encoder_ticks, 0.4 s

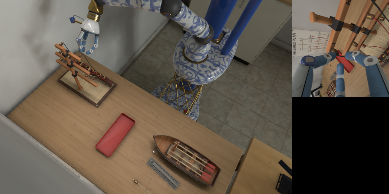R joints 31 42 -45 72 77 76 101, 539 -430 354, 73 10 -68, -68 17 -71, 23, tips 0 -20 147, 17 10 146, -17 10 146. Torso joints 590. Base. Camera 964 155 1152, -42 -21 -88, -54 84 6
2403,2521,1539,2872,2928,2910,3192,23,0,-20,147,17,10,146,-17,10,146,590,0,0,2048

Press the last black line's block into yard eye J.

2451,2480,1608,3084,3161,2898,3065,24,0,-19,147,18,10,146,-17,10,147,590,0,0,2048
